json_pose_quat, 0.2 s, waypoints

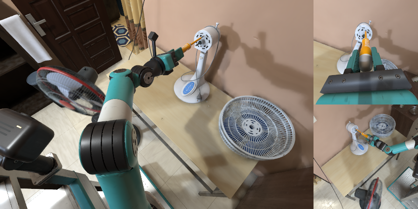R 723 235 1174, 99 7 -14, 13 -81 57, 31. Camera 359 -86 1589, 31 41 -86, 74 -67 -6
{"arm": {"position": [0.723, 0.235, 1.174], "rotation": [0.176, 0.712, 0.250, 0.632], "gripper": 0.031}}

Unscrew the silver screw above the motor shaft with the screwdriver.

{"arm": {"position": [0.727, 0.236, 1.173], "rotation": [0.184, 0.707, 0.263, 0.631], "gripper": 0.021}}
